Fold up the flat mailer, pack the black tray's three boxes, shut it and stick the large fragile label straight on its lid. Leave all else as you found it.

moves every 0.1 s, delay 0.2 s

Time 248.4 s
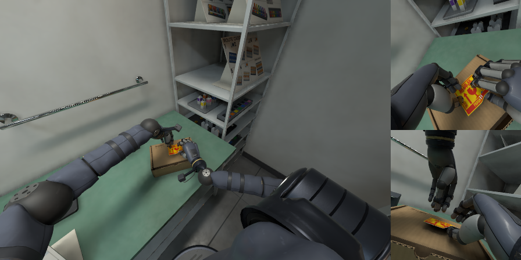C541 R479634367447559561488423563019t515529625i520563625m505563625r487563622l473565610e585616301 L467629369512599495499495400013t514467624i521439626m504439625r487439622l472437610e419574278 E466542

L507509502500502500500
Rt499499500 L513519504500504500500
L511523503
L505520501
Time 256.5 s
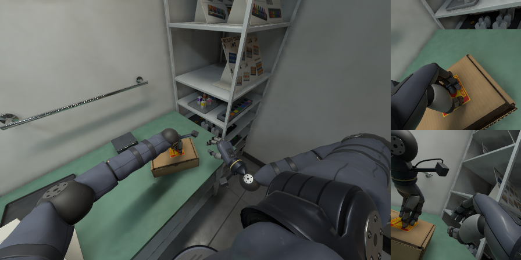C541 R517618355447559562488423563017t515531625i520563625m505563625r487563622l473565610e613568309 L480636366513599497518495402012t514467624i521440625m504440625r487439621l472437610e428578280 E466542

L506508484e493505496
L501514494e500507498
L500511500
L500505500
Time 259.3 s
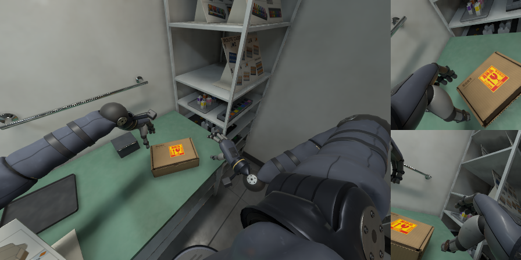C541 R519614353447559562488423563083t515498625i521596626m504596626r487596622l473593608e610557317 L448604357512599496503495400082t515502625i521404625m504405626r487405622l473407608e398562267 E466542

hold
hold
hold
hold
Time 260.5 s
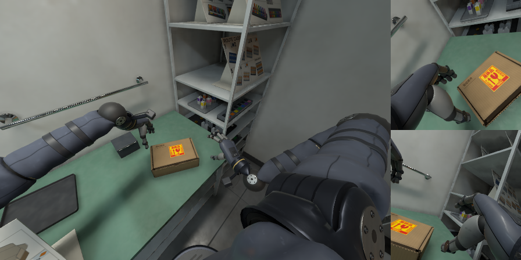C541 R518614353447559562488423563083t515498625i521596626m504596625r487596622l473593608e610557317 L448604357512599496503495400083t515502625i521404625m504404625r488404621l472403606e397562267 E466542

hold
hold
hold
hold
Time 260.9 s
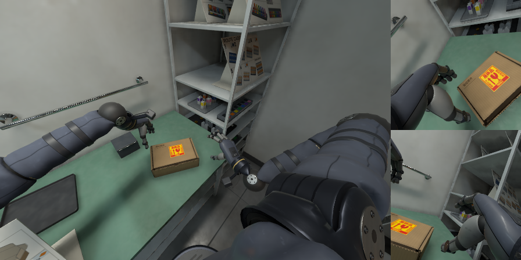C541 R518614353447559562488423563083t515498625i521596626m504596625r487596622l473593608e610557317 L448604357512599496503495400083t515502625i521404625m504404625r488404621l472403606e397562267 E466542

hold
hold
hold
hold
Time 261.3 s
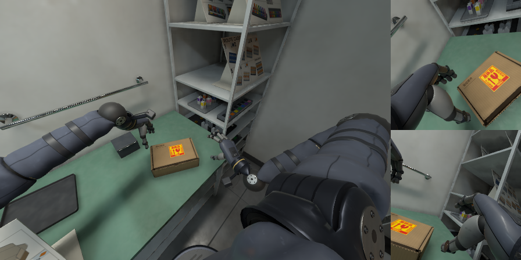C541 R518614353447559562488423563083t515498625i521596626m504596625r487596622l473593608e610557317 L448604357512599495503495400083t515502625i521404625m504404625r488404621l472403606e397562267 E466542

done
